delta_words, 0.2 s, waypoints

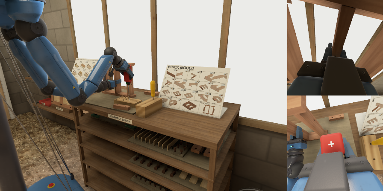R -109 238 1234, 39 71 59, 84 -1 -55, 46. L -216 330 1478, 55 0 84, -84 0 55, 22. Base. Camera 455, -1 30 95, 100 3 0

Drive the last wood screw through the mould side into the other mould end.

R up 35 away 2 tipaway 0 close 10 L right 1 down 1 away 1 tipaway 0 close 22 B500500500
